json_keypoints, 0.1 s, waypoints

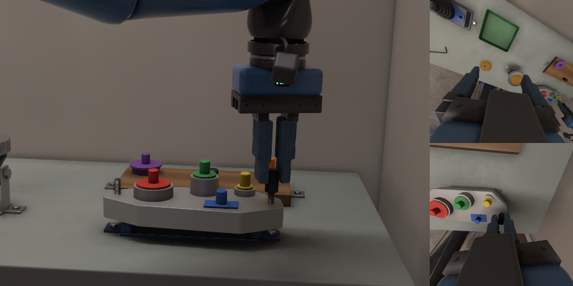R 266 -525 86, 0 0 -100, 0 -100 0, 15. L 531 -68 273, 0 0 -100, 0 -100 0, 94. Camera -465 -317 293, 96 -18 -23, -18 -98 3
{"right": {"points": [265.4, -524.6, 206.2, 265.7, -507.0, 86.2, 265.7, -542.0, 86.1]}, "left": {"points": [531.0, -68.1, 392.6, 531.0, -125.0, 272.6, 531.0, -11.0, 272.6]}}

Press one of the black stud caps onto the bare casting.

{"right": {"points": [265.4, -524.2, 185.8, 265.6, -514.5, 65.8, 265.7, -534.5, 65.9]}, "left": {"points": [530.8, -68.1, 392.5, 530.8, -125.1, 272.5, 530.8, -11.1, 272.5]}}
